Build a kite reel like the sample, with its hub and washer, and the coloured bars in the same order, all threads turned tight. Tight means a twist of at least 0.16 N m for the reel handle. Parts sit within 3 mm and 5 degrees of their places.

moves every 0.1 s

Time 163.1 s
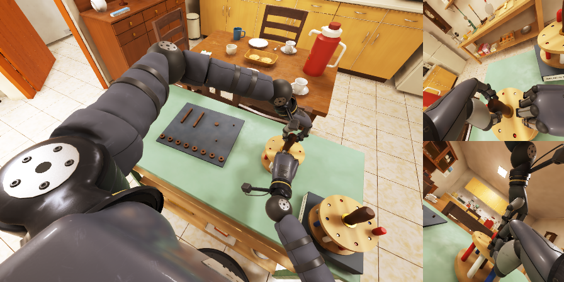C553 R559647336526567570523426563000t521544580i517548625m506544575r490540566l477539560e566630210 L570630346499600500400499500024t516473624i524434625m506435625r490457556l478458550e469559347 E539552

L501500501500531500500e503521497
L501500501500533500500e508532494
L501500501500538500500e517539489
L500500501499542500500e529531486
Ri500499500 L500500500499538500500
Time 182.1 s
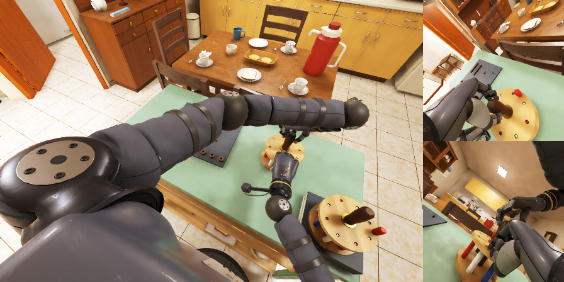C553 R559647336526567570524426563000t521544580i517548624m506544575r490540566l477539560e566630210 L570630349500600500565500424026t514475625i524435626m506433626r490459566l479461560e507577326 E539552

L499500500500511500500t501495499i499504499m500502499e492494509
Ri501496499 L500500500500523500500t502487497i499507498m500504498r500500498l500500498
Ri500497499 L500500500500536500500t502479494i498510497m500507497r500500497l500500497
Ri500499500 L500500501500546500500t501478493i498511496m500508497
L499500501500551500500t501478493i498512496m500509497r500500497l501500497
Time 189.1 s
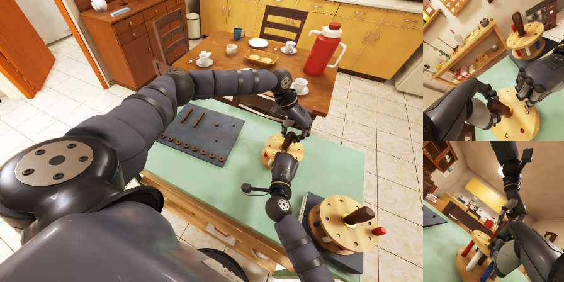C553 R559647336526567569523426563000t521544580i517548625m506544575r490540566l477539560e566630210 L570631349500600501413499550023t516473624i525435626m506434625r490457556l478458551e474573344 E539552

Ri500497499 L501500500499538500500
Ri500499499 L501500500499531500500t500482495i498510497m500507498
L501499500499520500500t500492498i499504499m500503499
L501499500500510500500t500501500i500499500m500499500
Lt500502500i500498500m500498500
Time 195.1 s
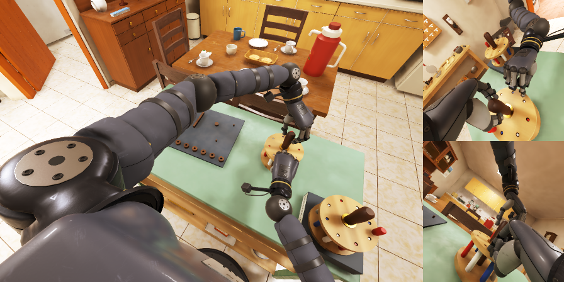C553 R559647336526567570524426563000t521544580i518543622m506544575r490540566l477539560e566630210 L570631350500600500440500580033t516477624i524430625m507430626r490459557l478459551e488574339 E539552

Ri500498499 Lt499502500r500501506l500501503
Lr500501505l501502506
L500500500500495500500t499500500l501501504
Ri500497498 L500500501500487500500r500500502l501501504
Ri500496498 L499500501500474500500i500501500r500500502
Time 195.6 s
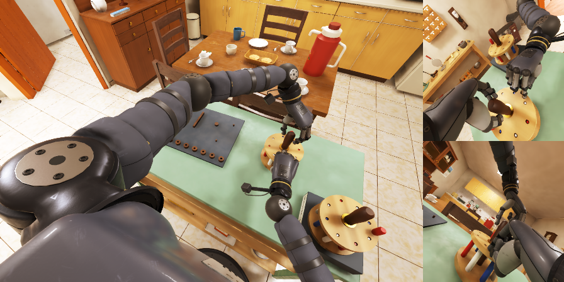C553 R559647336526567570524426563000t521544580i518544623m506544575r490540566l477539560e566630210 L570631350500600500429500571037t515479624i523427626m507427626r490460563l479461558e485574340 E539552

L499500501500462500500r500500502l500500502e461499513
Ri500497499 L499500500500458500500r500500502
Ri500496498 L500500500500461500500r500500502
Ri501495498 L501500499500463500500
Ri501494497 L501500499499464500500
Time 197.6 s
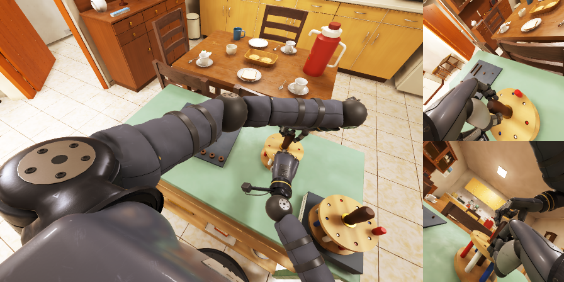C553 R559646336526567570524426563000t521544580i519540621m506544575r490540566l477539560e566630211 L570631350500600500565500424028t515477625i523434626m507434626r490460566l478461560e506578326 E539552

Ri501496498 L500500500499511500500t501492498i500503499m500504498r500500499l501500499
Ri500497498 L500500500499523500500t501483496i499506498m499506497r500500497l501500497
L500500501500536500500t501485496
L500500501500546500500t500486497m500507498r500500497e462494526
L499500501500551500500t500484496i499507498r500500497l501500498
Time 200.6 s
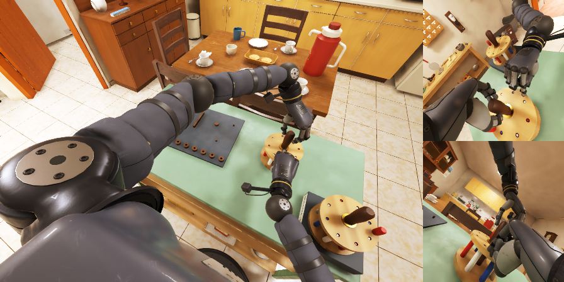C553 R559646336526567569523426563000t521544580i518541622m506544575r490540566l477539560e566630210 L570631350500600500434500576032t515477624i524430625m506430625r490459560l478459554e486575339 E539552

R499497506 L499500502500471500500l501502505
R497498510 L499500501500461500500m501500500r500500502l500500503
R497500510i499502501 L499500500500459500500r500500502l500500502
R498500508i499504502 L499500499500460500500r500500502l500500502e472491508
R499501505 L500500498499461500500r500500502
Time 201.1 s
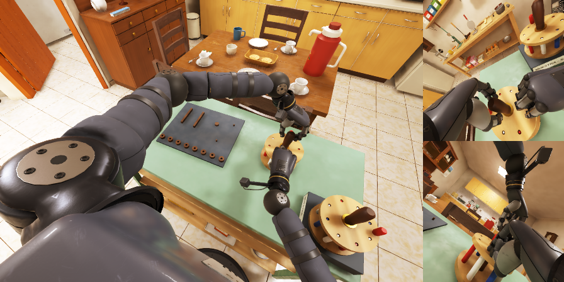C553 R558646341526567569524426563000t521544580i518544623m506544575r490540566l477539560e565630214 L570631350499600501401499515032t515476624i524430625m507430625r490460564l478461559e470574344 E539552

R500503502i499504501 L501500498499463499500r500500502e486503501
R501505500 L501500499500464499500t500495500i500505500m500505500r500500502e494517496
R500505500 L500500501500469500500t500490500i500510500
R500505500 L501499502500476500500t500495500i500507500m500505500
L501500501500487500500t501498499i499501499m500501499
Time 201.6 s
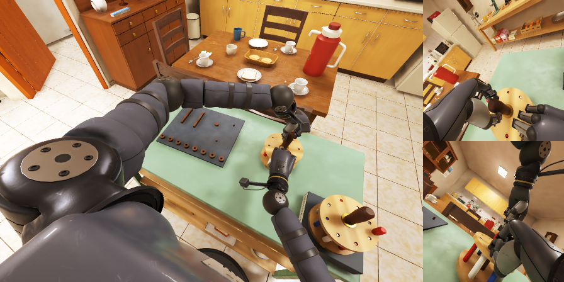C553 R558647341526567570524426563000t521544580i517546624m506544575r490540566l477539560e564630215 L570631350500600500408500461026t514475625i525434626m507434626r490460566l478461559e467578344 E539552

Lt503484495i498506497m499507497r500500499l501500499
R500504501 L500500501500503500500t505470488i497513495m499513494r500500497l501500497
L500500501500507500500t505463484i498517494m499516493
L501500501500509500500t505465485r500500497
Ri500502501 L501499501500509500500t504465485i498518494r500500497l501500498
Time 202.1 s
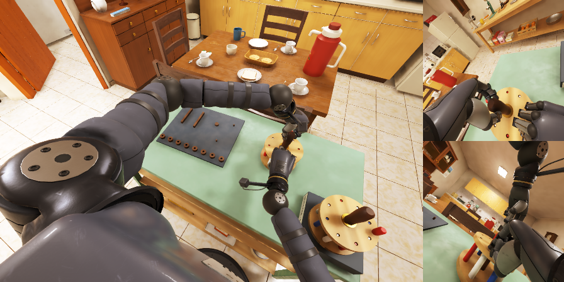C553 R558647341526567570524426563000t521544580i517547624m506544575r490540566l477539560e564630215 L570631350500600500405500470023t515472624i525434625m506435625r490460562l479461556e466578344 E539552

L501499501500509500500i497518494l501500498
Ri499503501 L501499501500509500500r500500497l500500498
Ri500501500 L501500500500509500500r500499497l500500498
L500500500500509500500
L500500500500509500500r500499498l500499498
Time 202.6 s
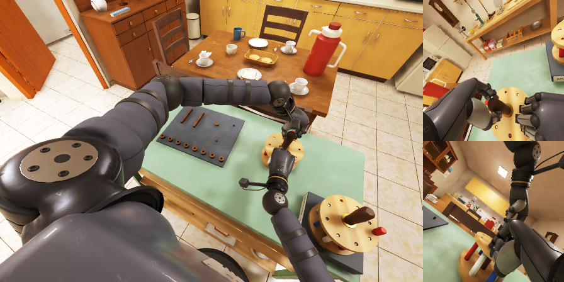C553 R558648341526567570523426563000t521544580i517551625m506544575r490540566l477539560e564630215 L570631350500600500401501486023t516472624i524433625m506435625r490459558l479460553e466578344 E539552

Ri500498499 L500499500499509500500
R501502500i500497499 L500499500499509500500r500499498l500499498
Ri500496499 L500500500500509500500
L500499500500509500500
L500499499500509501500t501466485i497520493r499499499l500499499
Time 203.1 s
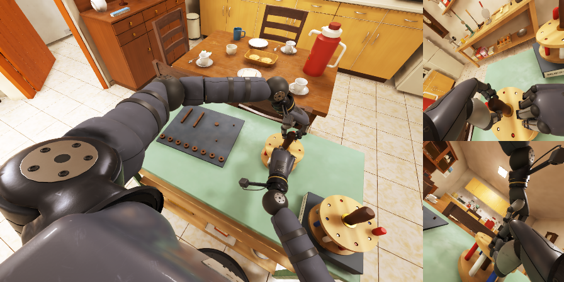C553 R558648341526567570523426563000t521544580i517550625m506544575r490540566l477539560e564630215 L570631350501600500400501503023t518471624i524433625m506435625r490458556l478459551e467578344 E539552

L500500499500509501500
Ri501496499 L499500500500509500500
L499500500500509500500t499466486r500499500
Ri501496499 L499499500500509500500
Ri500496499 L499500500500509500500
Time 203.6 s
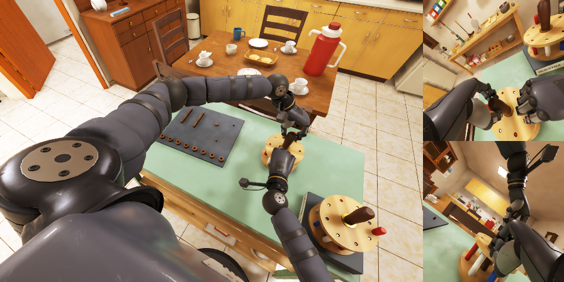C553 R558647341525567570523426563000t521544580i518548625m506544575r490540566l477539560e564630215 L570631350501600500402501519022t518471624i524432625m506435625r490457556l478458551e468578344 E539552

L499500501500509501500
L499500501500509501500
L499500501500509500500e504498500
Lt497467486m500514494
hold
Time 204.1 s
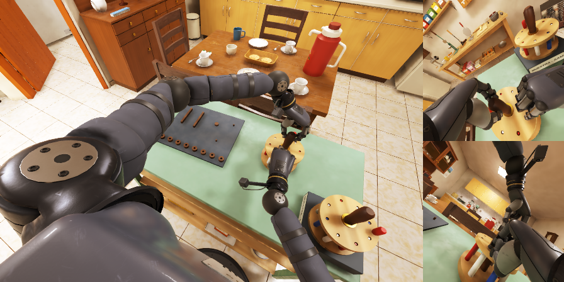C553 R558647341525567570523426563000t521544580i517547624m506544575r490540566l477539560e564630215 L570631350501600500405501531022t518471624i524432625m506435625r490457556l478458551e471578343 E539552

Ri500498499
hold
Ri500499500 Lt497477492i498515496m500510496
Lt499493498i499505499m500503499
Lt500501500i500499500m500499500
L499500501t500502500i500498500m500498500
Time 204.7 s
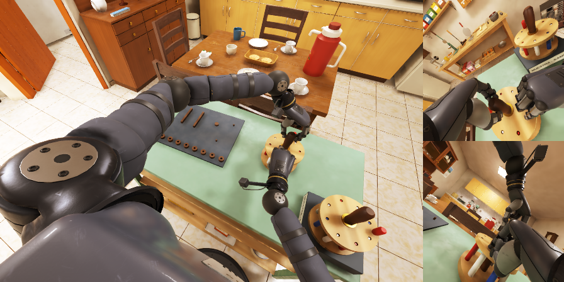C553 R558647341525567570523426563000t521544580i517548624m506544575r490540566l477539560e564630215 L570631350501600500405501531026t518472624i524430626m506434625r490457556l478458551e471578343 E539552

Lt500503500i500497500m500497500
Lt500503500i500498500m500497500
Lt500503500i500498500
hold
L501500500500499500500
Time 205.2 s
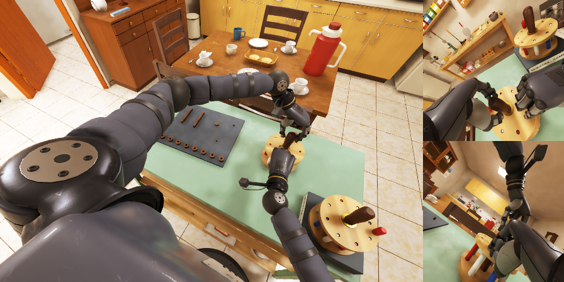C553 R558647341525567570523426563000t521544580i517548624m506544575r490540566l477539560e564630215 L570631350501600500405501531032t518476624i524427626m506430625r490457556l478458551e471578343 E539552

L501500498500493500500t499502500i500502500r500502503l500501503
L502501496500484501500t498501500i500503499r500503504
L501501497500474501500r500502506l501502506
L501500499500467500500t498497501i499506500m500504500r500501508l501502507e490505500
L501499500500470500500t499490500i499511500m500505500
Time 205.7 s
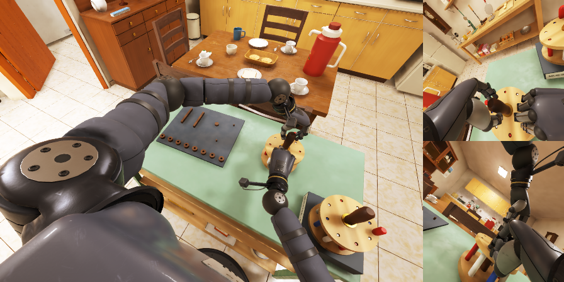C553 R558647341525567570523426563000t521544580i517548625m506544575r490540566l477539560e564630215 L570631349500600500401500490029t516475624i524431626m506432625r490460564l479461558e467578344 E539552

L501500500500477500500t499490500m500505500
Ri500499499 L501500501500487500500t500499500i500502500m500501500
L500501501500496500500t502486495i499507497m500506497r500500499l500500499
L500501501500503500500t504472490i498513495m500513495r500500497l501500497
L500501501500508500500t505463484i497519493m499517492
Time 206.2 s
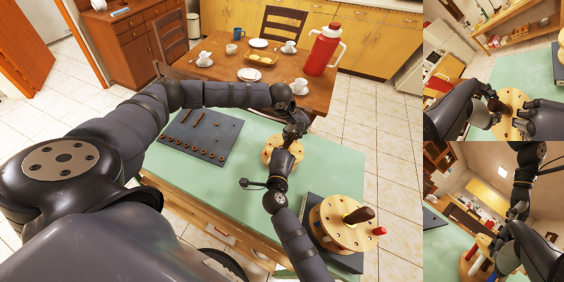C553 R558647341526567570523426563000t521544580i517547624m506544575r490540566l477539560e564630215 L570631349500600500403500478023t515472624i525434625m506434625r490460564l479461558e466579344 E539552

L500500501500509500500r500500497l501499497
L501500500500509500500i496520493m499517493r500500497l501499497
L501500501500509500500
L501500501500510500500r500500497l500500498
Ri500500499 L501500500500510500500m501516493r500500497l500500498
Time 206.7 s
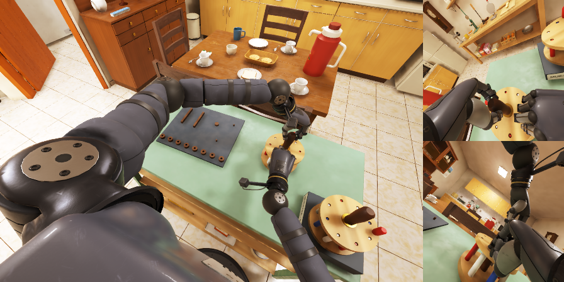C553 R558647341526567570523426563000t521544580i517547624m506544575r490540566l477539560e564630215 L570631349500600500400500495022t518472624i523433626m505436625r490460560l479460554e467579344 E539552

Ri500501500 L501500500500509500500
L501500499500509500500t500465485r500499497l500499498
Ri499502500 L500500499500510500500
Ri499503500 L500500499499510500500t497465485m500515493
L499500500499509500500
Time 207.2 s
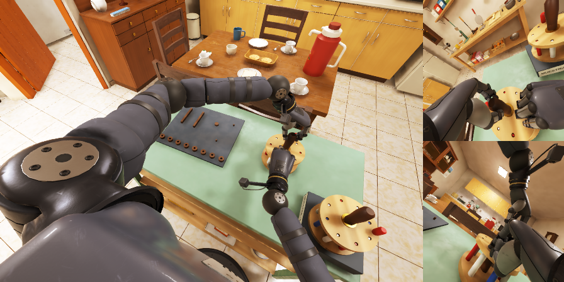C553 R558647341525567570523426563000t521544580i517548624m506544575r490540566l477539560e564630215 L570631349501600500401501513022t521471624i523432626m506436625r490459557l479459552e468579343 E539552

Ri499504501 L499500500500509501500t495466485i497522492r500499499l500499499
Ri499504501 L499500501500510501500
Ri499505501 L499500501500510500500
L499500501500509500500t493467485i498523492r499498499
Ri499505501
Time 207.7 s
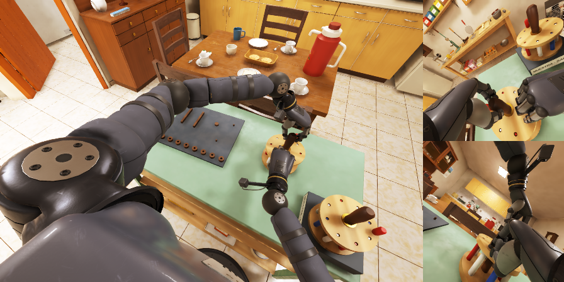C553 R558647341525567570523426563000t521544580i517549625m506544575r490540566l477539560e564630215 L570631349501600500404501528022t521470624i524432626m505436625r490457556l478458551e470580343 E539552

Ri499505501 L499500501500503501500t492467485
Ri499505501
Ri499505501 Lt491467485
R503502500i499505501 Lt495473489i498519494m500512494
R503498500i499505501 Lt497489497i499507498m500505498
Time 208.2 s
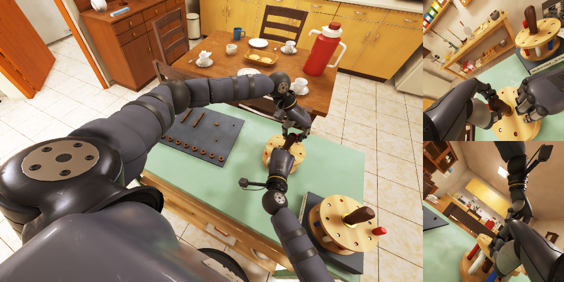C553 R557647341525567570523426563000t521544580i517550625m506544575r490540566l477539560e564630215 L570631349501600500404501529022t520470624i525432626m505435625r490457556l478458551e471580343 E539552

R503493500i499505501 L499500501500499501500t501501500i500499500m500499500
R500494502i499505501 L500500499500494501500t500502500i499498500m500498500
R496498504i500501500 L501500497500487500500t500503500i499497500m500497500e493495503
R496502503i500499500 L500500497500480500500t500503500i500496500m500496500
R499504501i500498500 L500500498500476500500t495500500i500506499m501503500r500503510l501503509
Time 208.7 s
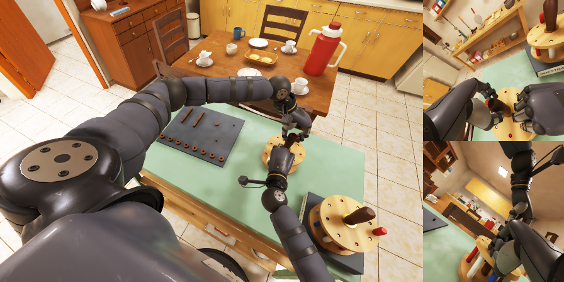C553 R557646342526567569523426563000t521544580i517548625m506544575r490540566l477539560e564630216 L570631348500600500400500506030t520475624i524428626m505432625r490457556l478458551e468578343 E539552

R500505499 L501500499500478500500t495500500
R500505499 L501500499500484500500t495500500
R500504500 L500500499500491500500t499496499i499502499m500502499
Ri500501500 Lt502480495i498507498m500508497r500500499l500499499
L499501500500503500500t504468489i498513496m499514494r500500497l501500497
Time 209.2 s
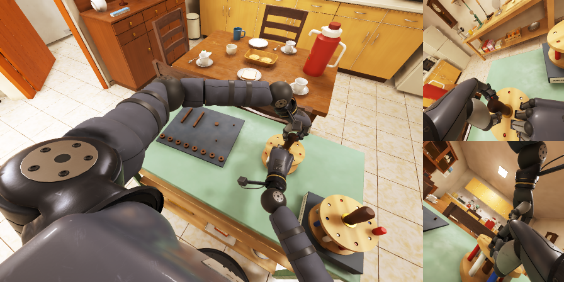C553 R557647342526567570523426563000t521544580i517550625m506544575r490540566l477539560e563630216 L571631348500600500401500487024t515473624i524434625m506434625r490460565l479461559e467578344 E539552

L500500501500507500500t505464486i498517495m499518492
Ri500502501 L500500500500509500500t505466486r500500497l501499497
Ri501496499 L501500500500509500500i497519494m500519492r500500497l501499497
R501502500i501495499 L501500500500509500500t503466485m500518492
Ri501493498 L500500500500510500500r500499497l500500498
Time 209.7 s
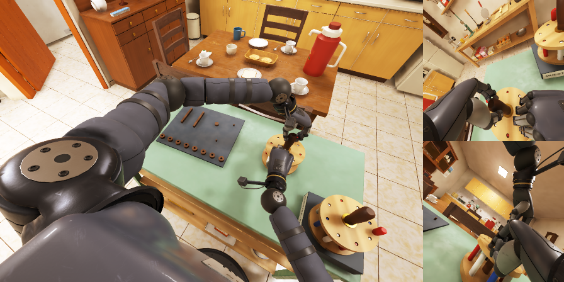C553 R557647342526567570523426563000t521544580i517550625m506544575r490540566l477539560e563630216 L571631348500600500400500503022t519472624i524434625m506435625r490460560l479460555e467578344 E539552

Ri500496499 L500500499499510500500
Ri500496498 L500500499499509500500t499466485r500499497l500500498
Ri500496498 L500500500500509500500
L500500500500510500500
Ri500499500 L500500500500510500500t497467485r500499498l500499499
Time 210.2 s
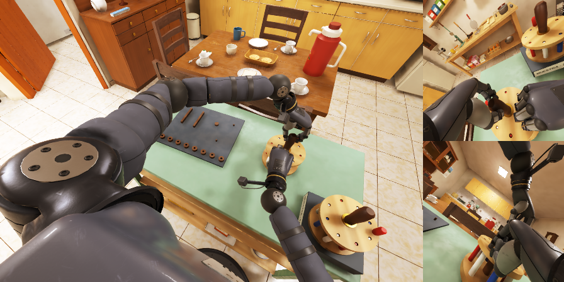C553 R557647342526567570523426563000t521544580i517549625m506544575r490540566l477539560e563630216 L571631348500600500402501521022t522471624i524433626m505436625r490459557l479460552e469579343 E539552

Ri500499500 L500500500500509500500
L500500501500509500500
Ri501494498 L499500501500510500500t494467486i498520493m500516492r500499499l500499499e506497500
L499500501500510501500
Ri501494497 L499500501501510501500
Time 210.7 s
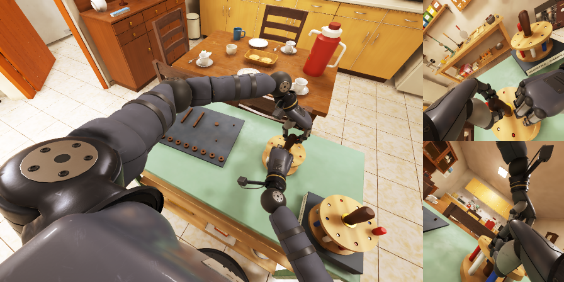C553 R557647342525567570523426563000t521544580i517548625m506544575r490540566l477539560e563630216 L571631348500600500407500537021t523470624i524432626m505436625r490457556l478459551e472578343 E539552

Ri501494498 L500500501501510500500t492467486
L500500501500509500500
Ri501493498 L499500501500506500500t490468486
Ri501494497
Lt489468486
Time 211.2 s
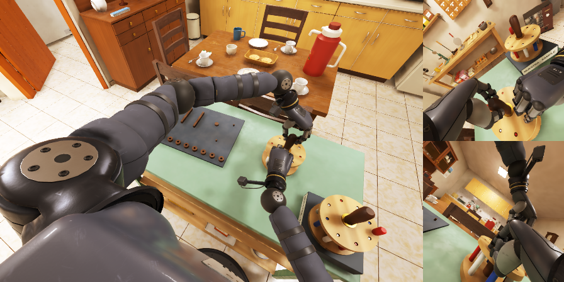C553 R557647342525567570523426563000t521544580i517548624m506544575r490540566l477539560e563630216 L571631348501600500411501546021t523470624i525432626m505437625r490457556l478458551e474579342 E539552

L500500502500501501500
Ri500497499
Ri500498499 Lt487468486
Ri501493497 Lt492473490i497516495m501513494
Ri501495498 Lt495490497i499506498m501505498
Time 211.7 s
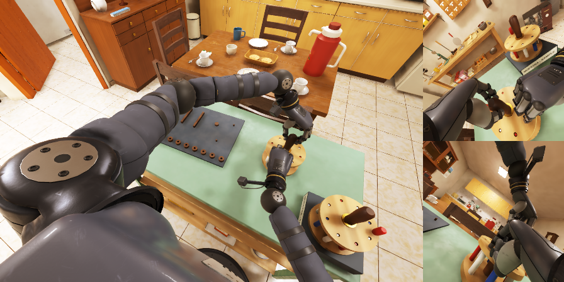C553 R557647342525567570523426563000t521544580i517549625m506544575r490540566l477539560e563630216 L571631348500600500411500546021t523470624i524432626m505436625r490457556l478458551e475579342 E539552

Ri502490496 Lt500501500i500499500m500499500
Ri501495498 Lt500502500i500498500m500498500
Ri502488495 L500500501t500503500i500498500m499497500
Ri501492497 Lt500504500i500497500m500496500
Ri502487494 Lt496506500i499497500m501495500r500502503l500501501
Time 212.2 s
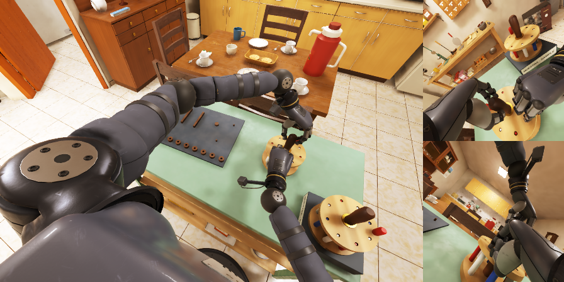C553 R557647342526567570523426562000t521544580i517548624m506544575r490540566l477539560e563630216 L571631348500600500412500547030t524474624i525428626m504432625r490457556l478458551e475579342 E539552

Ri502490496 Lt494504500i499498499r500502506l501502505
Lt493504501i499498500m501496500r500501504l500501504
R500498499i500486494 L500494500t495506501i500496500m501494500r499499505l500501503
R501491498i501488495 L500486500i500497500r500500505l500500502
R499484493i501489495e508499496 L498474499t498504500r500501505
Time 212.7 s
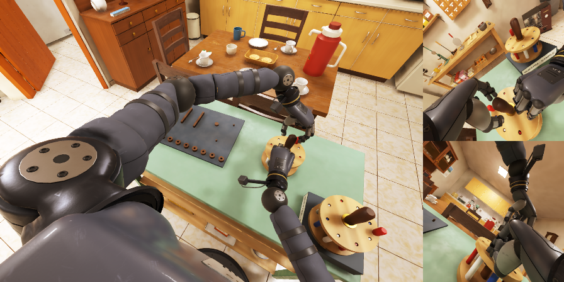C553 R557644341526567569524426563000t521544580i519539621m506544575r490540566l477539560e563630215 L570627348500600500412500547044t516482625i524423626m506424625r490459564l478460556e474577342 E539552

R496479487i501497498 L495465496l501500502
R491480475i499506502 L484467488m500499500
R487484464i499506503 L472476479l500500502
R485486461 L466485476l500500502e463493506
R486488463i499503501 L467491476e465493504
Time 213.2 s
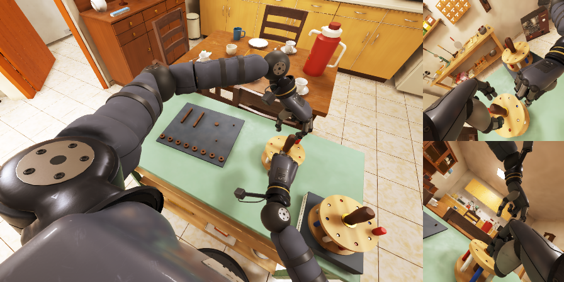C553 R551635326526567570523426563000t521544580i518545623m506544575r490540566l477539560e566631204 L558614339500600501412500547045t515483625i524423625m506423625r490460566l478460559e462572346 E539552

R490491472i499503501 L476495482
R494495482 L485498489
R498498491 L494499495
hold
L500500500
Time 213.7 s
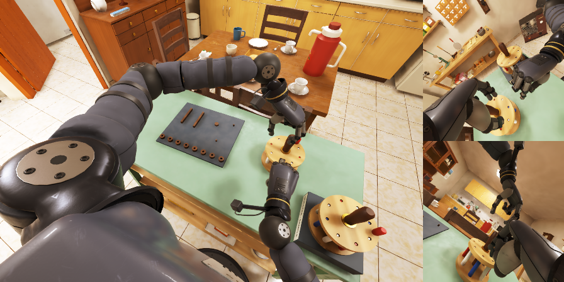C553 R549633318526567569523426563000t521544580i517547624m506544575r490540566l477539560e565632197 L552612335500600500412500547045t515483625i524423625m506423625r490460566l478460559e453571347 E539552

hold
hold
hold
hold
hold
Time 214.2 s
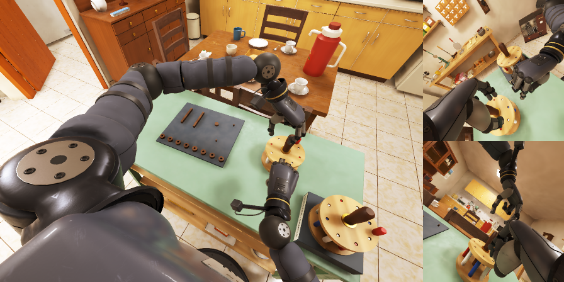C553 R549633319526567569523426563000t521544580i517547624m506544575r490540566l477539560e565632197 L552612335500600500412500547045t515483625i524423625m506423625r490460566l478460559e454571347 E539552

hold
hold
hold
hold
hold
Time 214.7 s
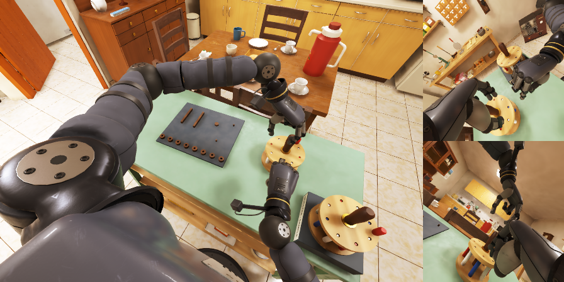C553 R549633319526567569523426563000t521544580i517547624m506544575r490540566l477539560e565632197 L552612335500600500412500547045t515483625i524423625m506423625r490460566l478460559e454571347 E539552

done
